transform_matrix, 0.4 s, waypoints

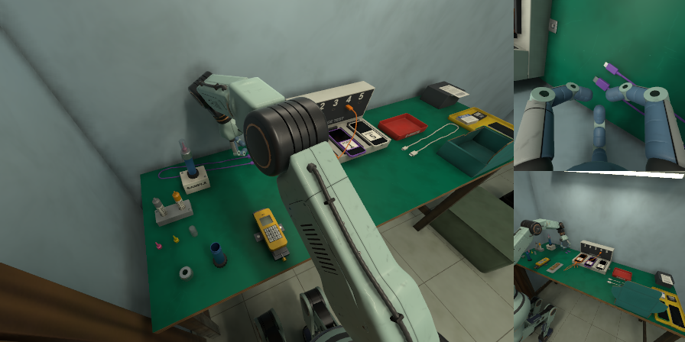R 603 -7 53, -7 -41 -91, 15 90 -42, 23, tips 0 -19 133, 17 9 132, -17 10 133. Base. Camera 65 180 558, 62 -26 -74, -39 -92 0
matrix: -0.986 0.151 -0.069 0.603 0.166 0.896 -0.413 -0.007 -0.001 -0.418 -0.908 0.053; gripper: 0.023; thumb: 0.000 -0.019 0.133; index: 0.017 0.009 0.132; middle: -0.017 0.010 0.133
base: 0.000 0.000 0.000

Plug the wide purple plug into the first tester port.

matrix: -0.987 0.145 -0.065 0.603 0.158 0.897 -0.413 -0.010 -0.002 -0.418 -0.909 0.035; thumb: 0.000 -0.020 0.133; index: 0.017 0.010 0.133; middle: -0.016 0.010 0.133
